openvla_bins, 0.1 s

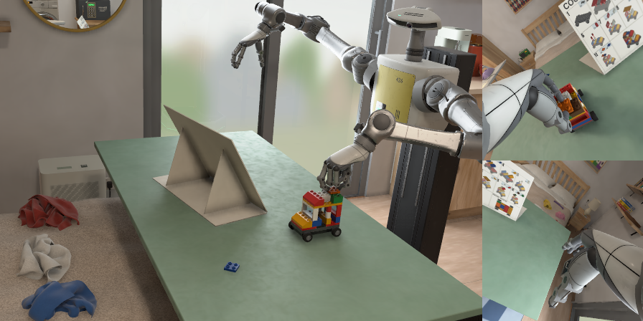R 35 -402 2324, -6 94 34, -92 8 -38, 104, tips 9 -10 133, 25 112 135, 6 113 135, -11 113 131. L 266 84 1602, -12 91 39, 90 -6 44, 14, tips 16 -29 122, 18 -70 124, 7 -49 68, -11 -46 60. Base. Camera 749, 6 -94 -34

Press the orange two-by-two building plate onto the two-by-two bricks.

128 128 128 128 128 128 255 128 128 128 128 128 128 128 128 128 128 128 128 128 128 128 128 128 128 0 128 128 128 128 128 128 128 128 128 128 128 128 128 128 128
